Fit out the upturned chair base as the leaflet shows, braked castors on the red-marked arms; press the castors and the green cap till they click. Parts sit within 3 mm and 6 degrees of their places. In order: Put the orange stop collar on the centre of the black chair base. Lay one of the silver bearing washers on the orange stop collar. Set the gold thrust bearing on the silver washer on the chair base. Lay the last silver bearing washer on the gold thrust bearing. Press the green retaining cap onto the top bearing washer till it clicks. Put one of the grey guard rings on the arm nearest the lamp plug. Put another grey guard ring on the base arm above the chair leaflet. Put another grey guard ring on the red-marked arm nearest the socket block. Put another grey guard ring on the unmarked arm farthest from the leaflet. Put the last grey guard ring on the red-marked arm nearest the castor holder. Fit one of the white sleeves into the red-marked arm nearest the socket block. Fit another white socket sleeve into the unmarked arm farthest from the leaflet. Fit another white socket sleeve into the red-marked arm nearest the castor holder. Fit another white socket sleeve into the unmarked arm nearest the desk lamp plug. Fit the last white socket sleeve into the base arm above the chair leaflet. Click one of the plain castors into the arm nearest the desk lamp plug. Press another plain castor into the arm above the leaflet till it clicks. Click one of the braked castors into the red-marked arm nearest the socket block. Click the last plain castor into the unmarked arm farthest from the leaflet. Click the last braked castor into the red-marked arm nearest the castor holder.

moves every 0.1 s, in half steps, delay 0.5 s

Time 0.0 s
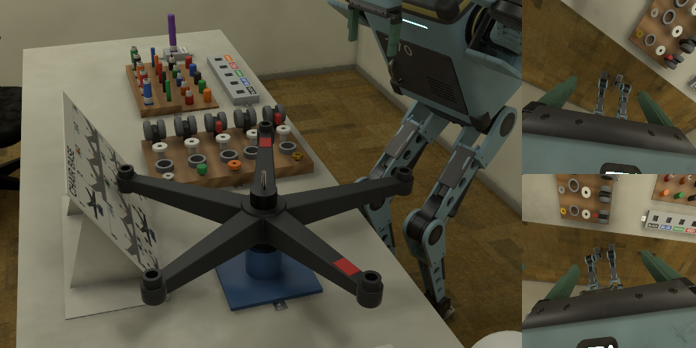C532 R523617656500600500440500580110e502589726 L563632598499600500440500580110e624593553

hold
R500494500e492510491 L500494500e494508497
R501482501e481522477 L501482501e485514492
R501466501e478518468 L500466500e479510492
R500452500499500501500e488494476 L500452500499500501500e479498495
R500444500e503466489 L501444501e482490501
R501452501e507458499 L501450501e486486502
R501458501e507460502 L500460500e491482503
R500462500e507462502 L500464500e494480503
R500468500e504466502 L500468500e494482503
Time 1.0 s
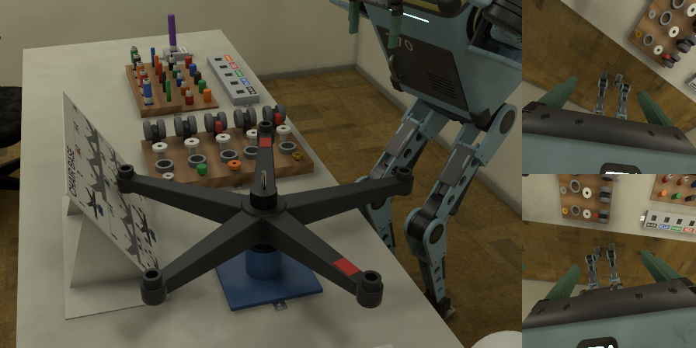C532 R523610656499600499440500580110e499591721 L563624598499600499440500580110e620595552

R500466500e506462503 L500464500e493482504
R499468499e506462503 L499468499e493484504
R497484497501500499500e504472504 L499484499501500499500e494496503
R497500497 L497500500e491508503
Le493510501
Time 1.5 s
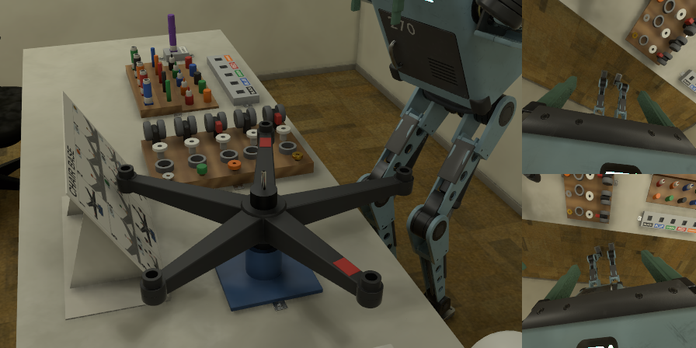C532 R523598657499600499440500580110e501581721 L563612598499600499440500580110e617590553

L500500500
hold
hold
hold
B501502496
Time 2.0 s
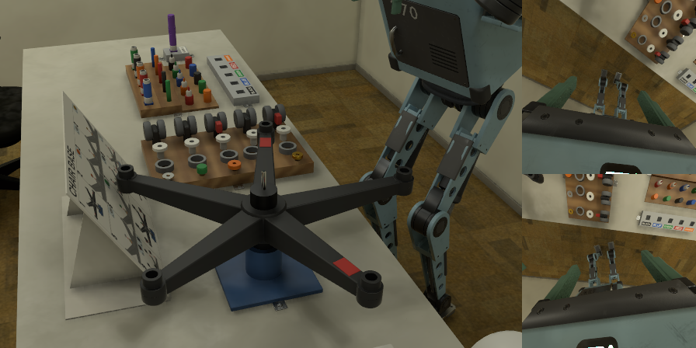C532 R523594656500600500440500580110e501575722 L562609598499600500440500580110e615589554

B501506491
B502509485
B503512481
B503515476
B504518471
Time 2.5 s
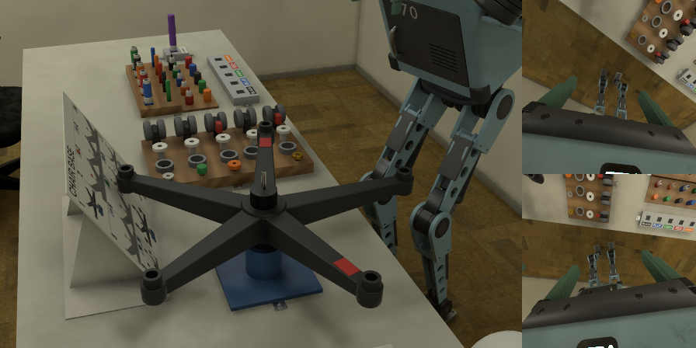C532 R523594657500600500441500581110e502574722 L562608598499600500441500580110e615589553

B505520466
B506523462
B507526458
B507528454
B508530450
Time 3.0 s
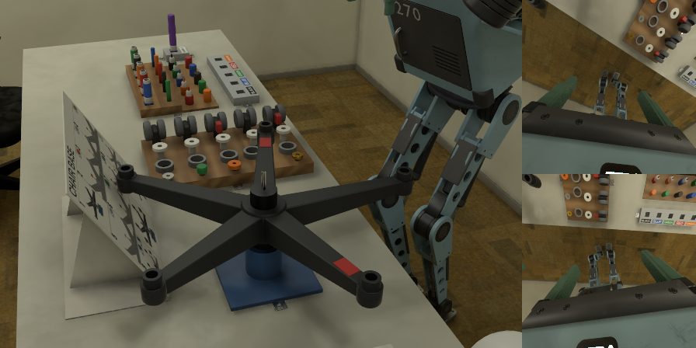C532 R524594658500600500447500585110e508574725 L558608596499600500447500585110e607589548

B508532447
B509533444
B509535442
B510536440
B510537439
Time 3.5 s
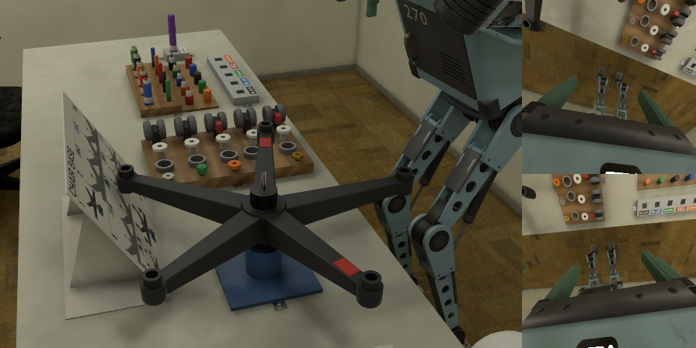C532 R526594662499600500462500593110e521574731 L550608595499600500462500593110e590589539

B510538438
B510538437
B511538436
B511538436
B510538437
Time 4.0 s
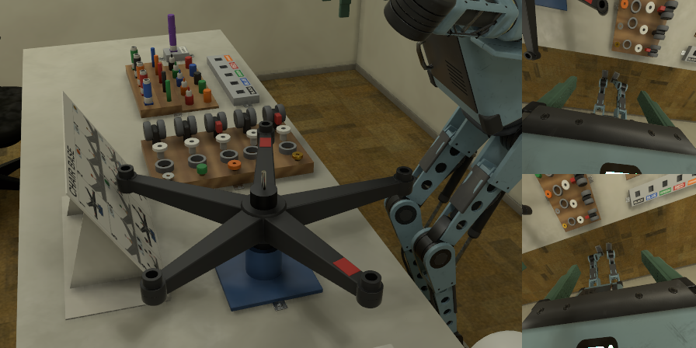C532 R529594666499600500484500599110e541574734 L538608595499600500484500599110e565589532

B510537438
B510537439
B510535442
B509534444
B508532447
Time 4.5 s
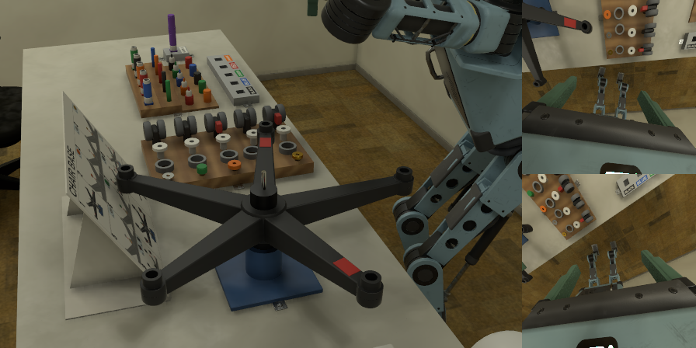C532 R534594669499600500508500600110e562574732 L525608599499600500508500600110e536589531

B508531449
B508529453
B507527456
B506524460
B505521464
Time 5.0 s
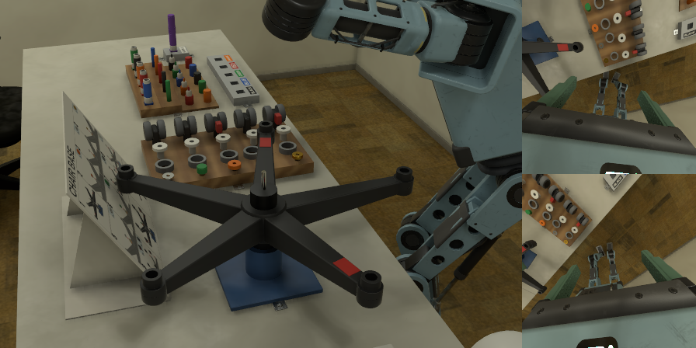C532 R539594671500600500530500595110e580574727 L515608604499600501530500595110e511589536

B504518469
B504516474
B503513479
B502510484
B501507489
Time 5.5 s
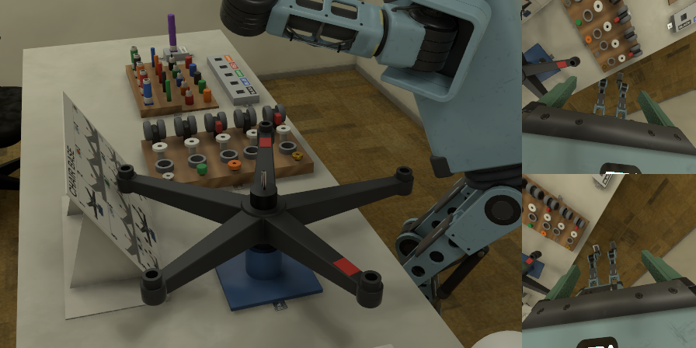C532 R543594671500600500545500589110e592574720 L508608610499600501545500589110e493589543

B501503494
hold
hold
hold
hold
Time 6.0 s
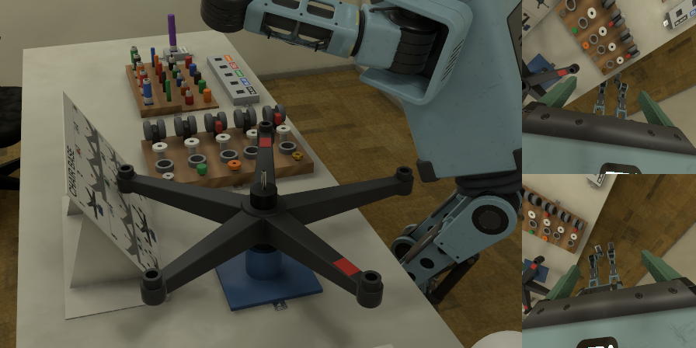C532 R545594671500600500552500586110e598574716 L506608612500600501551500586110e485589547

L496520493500508500460e498504486
L491542487500516500460e498500469
L484566480500524500460e497504450
L480582475500530500460e499504443
L477594470500534500474e496528443
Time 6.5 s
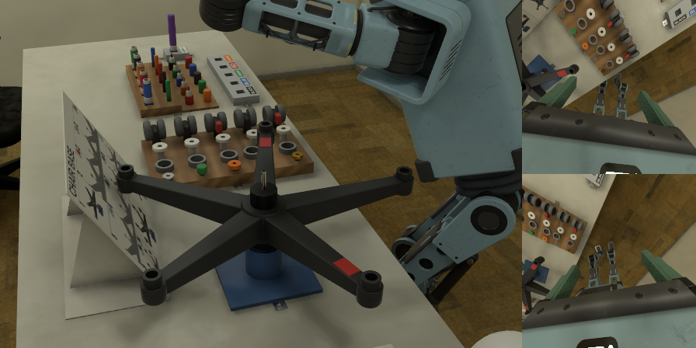C532 R545594672500600500552500586110e598574716 L506608613499600501552500586110e485589547

L477598470500536500500e494548453
L475600471500538500500
L475600471500538500500
L477598470500538500500
L478600468500536500500
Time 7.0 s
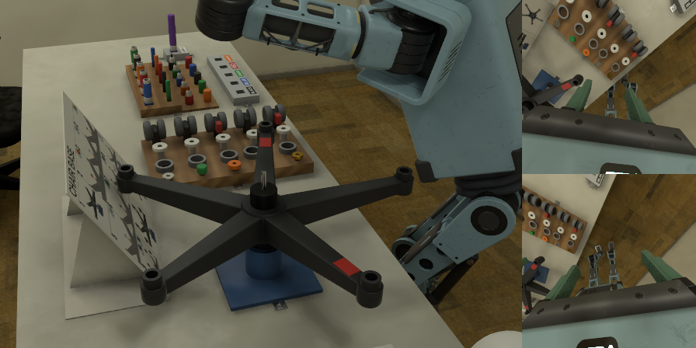C532 R545594672500600500552500586110e598574716 L501627607499600501570500571048e484592534

L477600470500536500500
L474600469500538500500
L475598471500538500500
L477598470500536500500
L478594471500534500500
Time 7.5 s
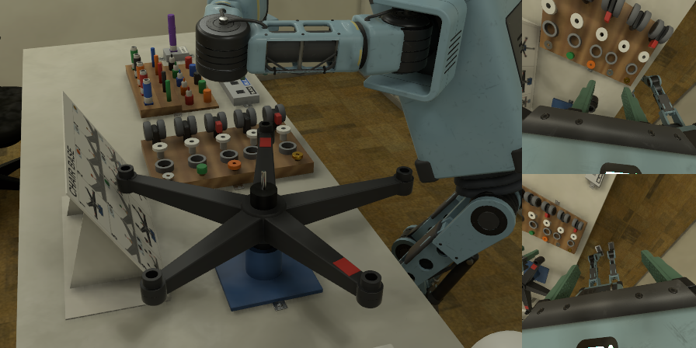C532 R545594672500600500552500586110e598574716 L495655599500600501591500542048e484608523

L480584475500532500500
L485560481500524500500
L492538488500514500500
L495520494501506501500
hold
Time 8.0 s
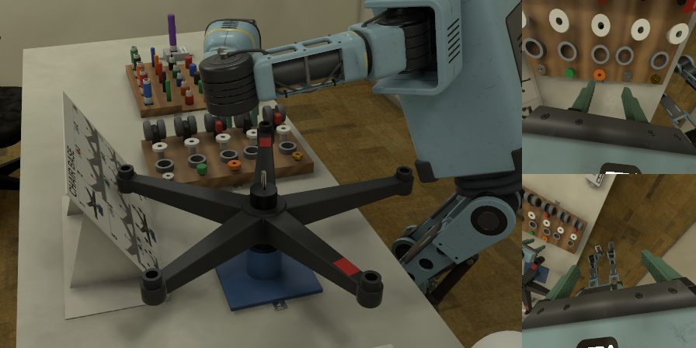C532 R545594672500600500552500586110e598574716 L488682591500600500600500508048e487620514

L500500500500502500500
hold
hold
hold
L500500500
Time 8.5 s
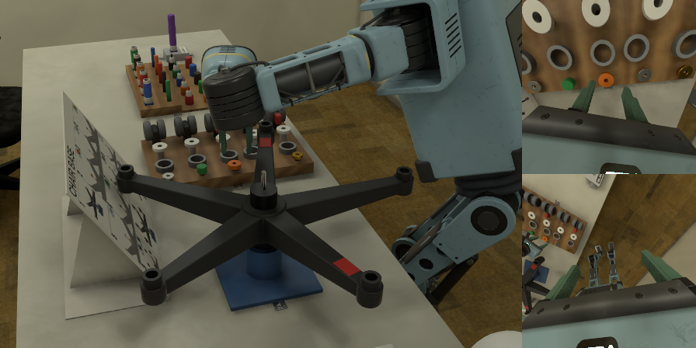C532 R545594672500600500552500586110e598574716 L486692588500600500600500495048e489624512

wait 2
L496510501
L490520501
L492522500
L497520500
L500526500e500504506
L500532500
L500524500
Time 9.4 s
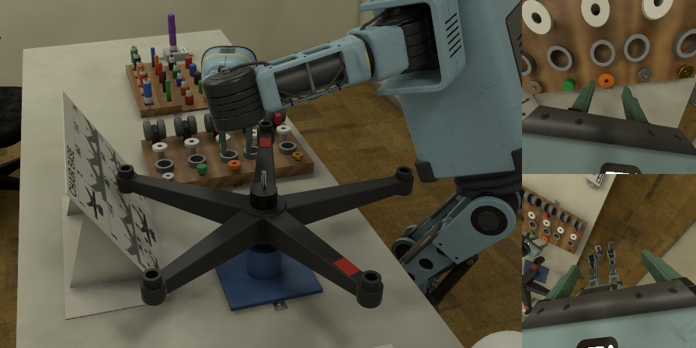C532 R545594672500600500552500586110e598574716 L485693588500600500600500495048e489624512

L500514500
hold
hold
L501500499500500500471
hold
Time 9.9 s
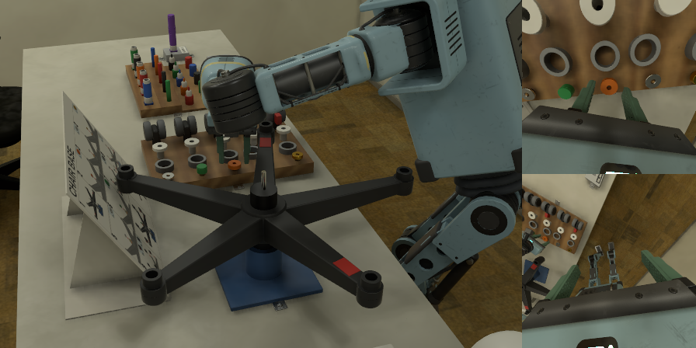C532 R545594672500600500552500586110e598574716 L484700588500600500600500495048e489627514

hold
hold
hold
hold
L500484500
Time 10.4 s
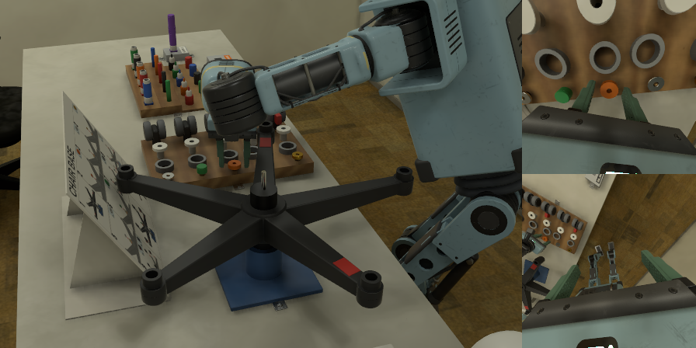C532 R545594672500600500552500586110e598574716 L484701588500600500600500495038e489627514

L500464500500498500500
L500440500500496500500
L499422499500494500500
L500408492500492500500
L502402482500492500500e502456476
L507402469499490499500e507454466
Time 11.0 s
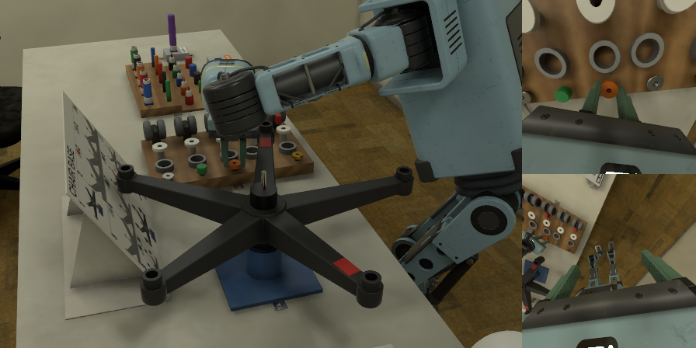C532 R545594672500600500552500586110e598574716 L484699588500600500600500495028e489625513

L510408455499490499500e516460455
L512420440500490500500e527466441
L514430427500488500500
L515444417499488499500
L517458410499490499500
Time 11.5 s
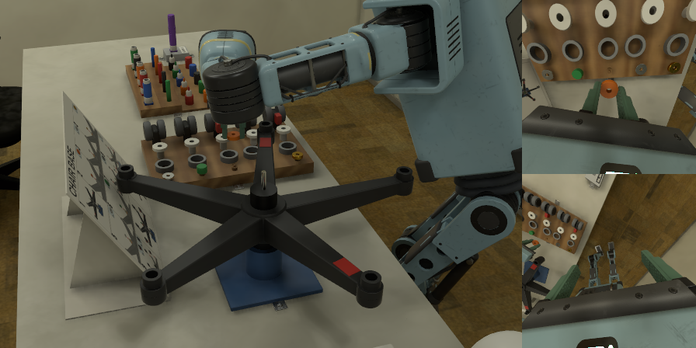C532 R545594672500600500552500586110e598575716 L485676585500600500600500502028e489615507

L520470404499492499500
L520480402500492500500
L520486399500490500500
L522490397499492499500
L520492399497492500500
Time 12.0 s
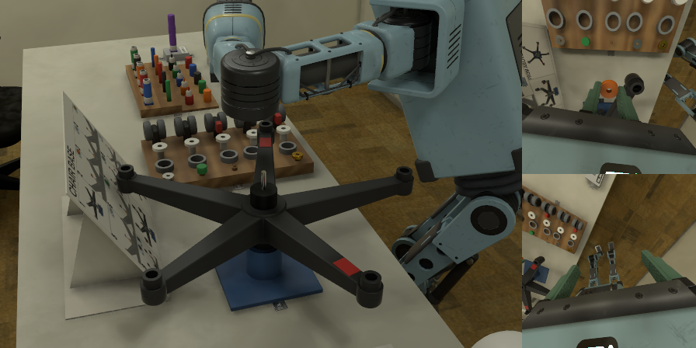C532 R545594672500600500552500586110e598574716 L489656566500600501599500512028e501608487

L520490399499492501500e608500446
L520490399500492500500e610508454
L520490399499492499500
L517492404499492499500
L517494416500492500500
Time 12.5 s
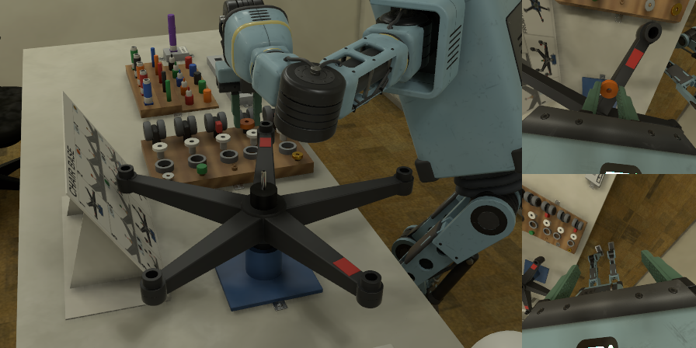C532 R545594672500600500552500586110e598574716 L494652538500600501598500520028e527606466

L512494440
L507496463499498501500e531506498
L502498482497498500500
hold
L500500497
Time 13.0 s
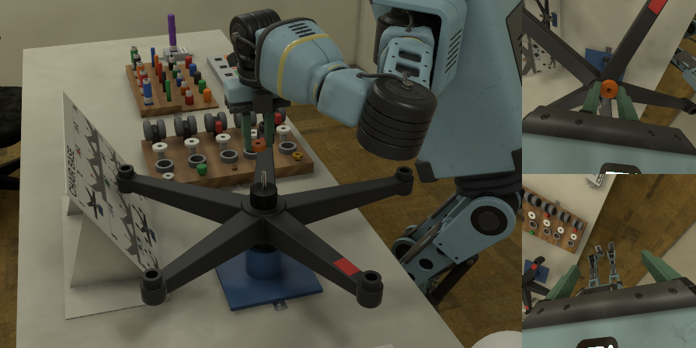C532 R545594672500600500552500586110e598574716 L500649511500600501596500528028e555607457

hold
hold
hold
hold
L502508490
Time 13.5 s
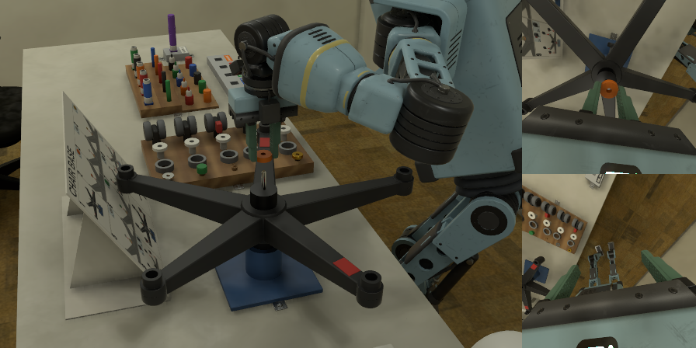C532 R545594672500600500552500586110e598574716 L501649504500600500595500530028e560608456

L501516480
L501518483
L500516492
L500516497
L500518500
L500512500
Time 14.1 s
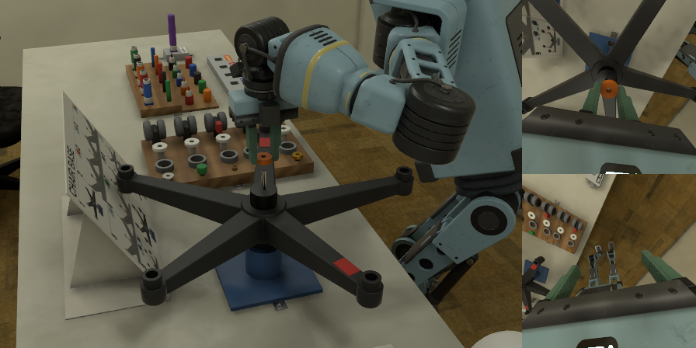C532 R545594672500600500552500586110e598574716 L501650502500600500595500530028e562608456

hold
hold
L500516500
L500532500e504506499
L500536500e504508499
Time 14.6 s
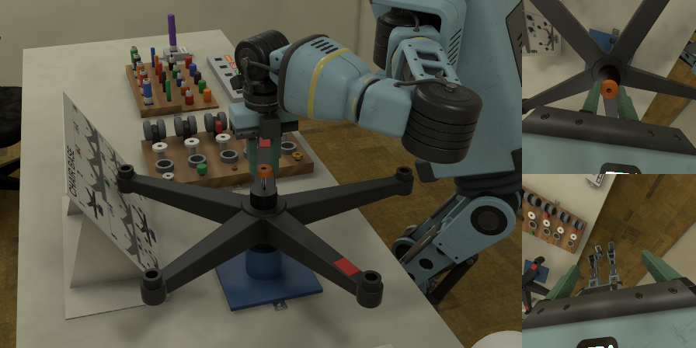C532 R545594672500600500552500586110e598574716 L501655501500600500595500530028e564607456

L500534500e504504499
L500520500
L500506500
hold
hold
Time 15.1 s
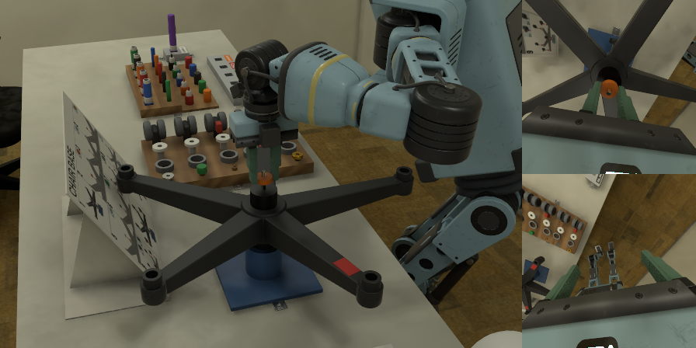C532 R545594672500600500552500586110e598574716 L501660501500600500595500530028e564608456

L500502500500500500512
hold
hold
hold
hold
hold
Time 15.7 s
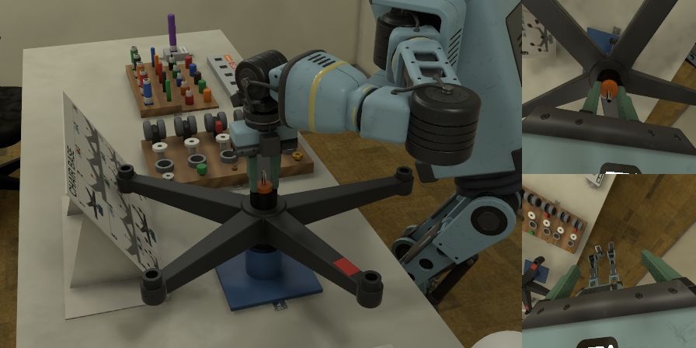C532 R545594672500600500552500586110e598574716 L501663501500600500595500530034e564608456

L500486500
L500472500
L500466500
L500466506500500500503
L496476537e466502502
L492488573e435500504
L488492596500498500500e409498511
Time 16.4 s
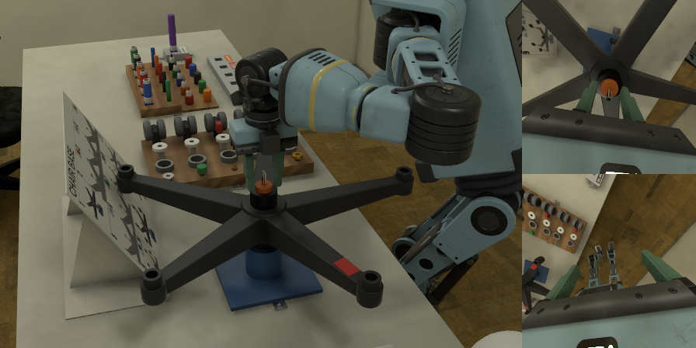C532 R545594672500600500552500586110e598574716 L501660501500600500595500530040e564608456

L488492604e395498519
L491492607501498499500e387500529
L491490607501498499500
L489490606500498500500
L488492607500498500500
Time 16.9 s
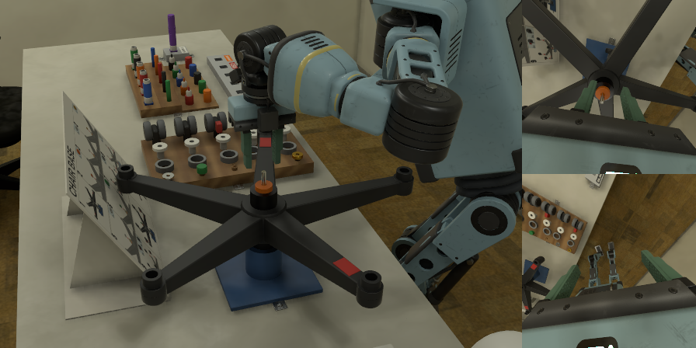C532 R545594672500600500552500586110e598574716 L500654514500600500595500530043e551607457

L489496606
L492500606503498500500
L495510606501496501500
L498522603
L501538598500498500500
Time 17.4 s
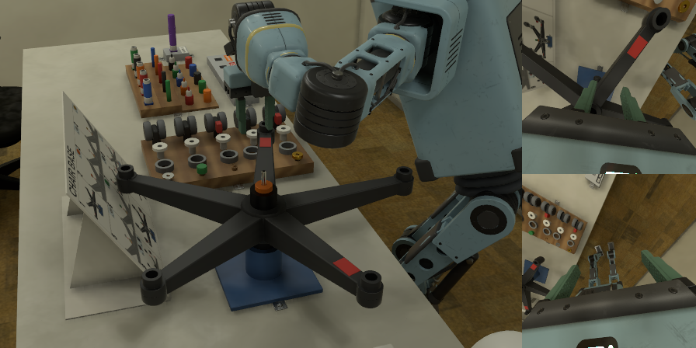C532 R545594672500600500552500586110e598574716 L497651543500600499595500532043e519606471

L506550591
L510566581503498500500
L515580568503496500500
L518590554e478536559
L520594542500498500500
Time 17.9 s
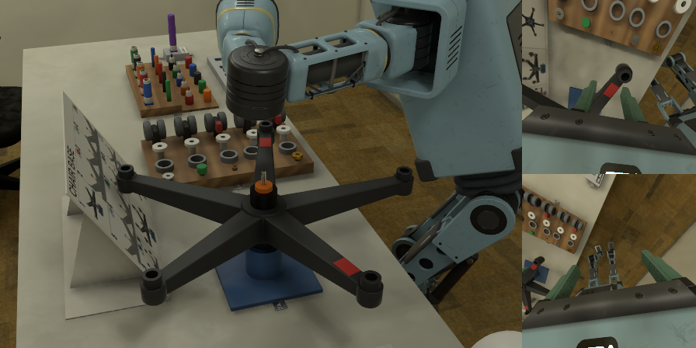C532 R545594672500600500552500586110e598574716 L496656572500600499594500534043e495608495

L520590530
L519582523501498501500
L514560515
L508536509
L504518504
